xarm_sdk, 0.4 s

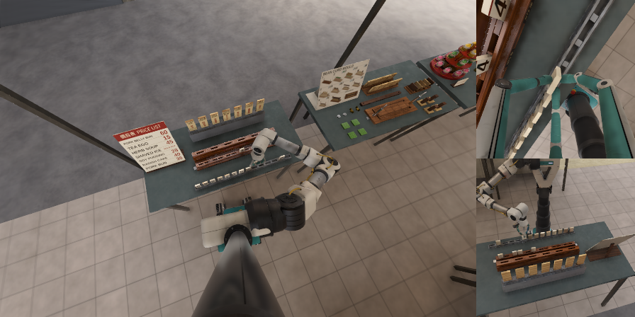R 378 -210 92, 0 0 -100, -99 -13 0, 14, tips 0 -13 200, 12 6 199, -11 7 200. Base. Camera 30 -21 1159, 35 -7 -93, -20 -98 0
arm.set_servo_cartesian([377.7, -210.3, 92.4, -179.8, 0.0, -82.3])
arm.set_gripper_position(66)
arm.move_thumb(0.0, -13.1, 199.9)
arm.move_index(11.7, 6.1, 199.5)
arm.move_middle(-11.3, 7.1, 199.7)
base.move(0.0, 0.0, 0.0)

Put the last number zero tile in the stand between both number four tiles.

arm.set_servo_cartesian([481.7, -191.6, 113.0, -180.0, 0.0, -82.3])
arm.set_gripper_position(0)
arm.move_thumb(0.0, -10.7, 199.4)
arm.move_index(10.2, 3.0, 198.7)
arm.move_middle(-10.2, 3.9, 198.8)
base.move(0.0, 0.2, 0.0)
